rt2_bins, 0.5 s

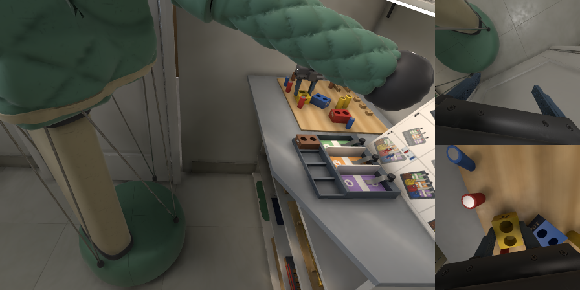R 692 -431 823, 0 0 -100, 65 -76 0, 49. L 14 352 656, 0 0 -100, 0 100 0, 110. Base. Camera -295 -707 1306, 61 44 -65, 63 -77 7

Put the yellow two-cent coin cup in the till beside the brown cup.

0 125 126 157 129 128 124 164 128 128 128 128 128 128 0 128 128 128
